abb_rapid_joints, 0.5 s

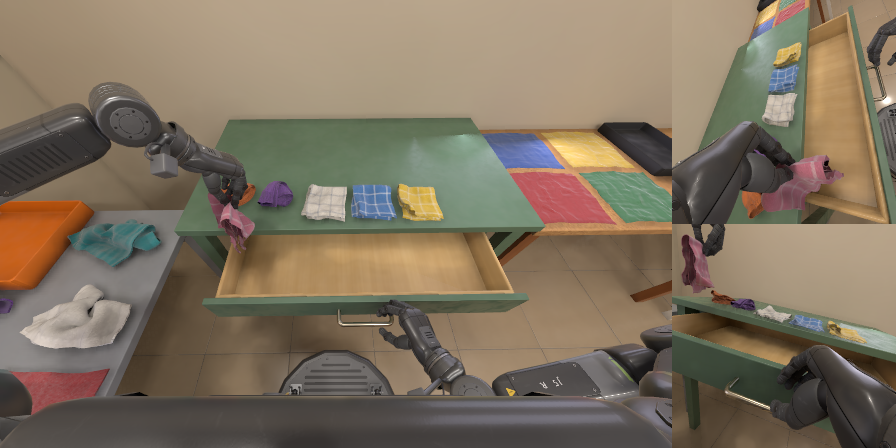R joints 37 60 -119 134 -61 -67 135, 223 -113 825, 32 51 -80, 93 1 38, 23, tips 15 28 125, 21 66 126, 4 66 125, -12 66 122, -27 68 109. L joints 92 63 -85 112 96 -68 -6, 420 229 1038, -10 15 -98, -57 81 17, 0, tips 13 -40 125, 23 -50 126, 5 -53 126, -13 -47 121, -28 -49 109. Torso joints 333. Base. Head 0 52. Camera 73 0 1416, 60 0 -80, 0 -100 0
T_ROB_R: MoveAbsJ [36.7,59.9,-118.6,134.2,-60.6,-66.9,134.5], vmax, fine, tool0;
T_ROB_R: g_MoveTo 22.7;
T_ROB_R: Set_thumb [15.0,28.0,124.6];
T_ROB_R: Set_index [20.5,65.9,125.9];
T_ROB_R: Set_middle [4.0,65.5,125.1];
T_ROB_R: Set_ring [-12.2,65.7,121.7];
T_ROB_R: Set_little [-27.4,67.9,109.0];
T_ROB_L: MoveAbsJ [92.4,63.4,-85.3,112.2,95.6,-68.5,-6.5], vmax, fine, tool0;
T_ROB_L: g_MoveTo 0.0;
T_ROB_L: Set_thumb [12.8,-40.5,124.8];
T_ROB_L: Set_index [23.3,-50.4,125.8];
T_ROB_L: Set_middle [4.6,-52.5,126.2];
T_ROB_L: Set_ring [-12.9,-47.1,121.4];
T_ROB_L: Set_little [-28.0,-48.5,109.4];
Set_torso [332.8];
Set_base [0.0,0.0,0.0];
Set_head [0.0,51.9];

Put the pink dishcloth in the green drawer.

T_ROB_R: MoveAbsJ [37.1,61.1,-118.6,134.7,-60.6,-66.0,135.0], vmax, fine, tool0;
T_ROB_R: g_MoveTo 22.5;
T_ROB_R: Set_thumb [15.0,27.7,124.6];
T_ROB_R: Set_index [21.0,66.3,125.2];
T_ROB_R: Set_middle [3.8,66.2,125.1];
T_ROB_R: Set_ring [-12.2,65.6,121.7];
T_ROB_R: Set_little [-27.9,68.3,108.9];
T_ROB_L: Set_thumb [18.5,-72.9,109.4];
T_ROB_L: Set_index [18.9,-32.7,118.0];
T_ROB_L: Set_middle [4.7,-42.6,121.0];
T_ROB_L: Set_ring [-12.7,-47.4,122.0];
T_ROB_L: Set_little [-27.9,-48.5,109.4];
Set_base [0.1,-0.2,0.0];
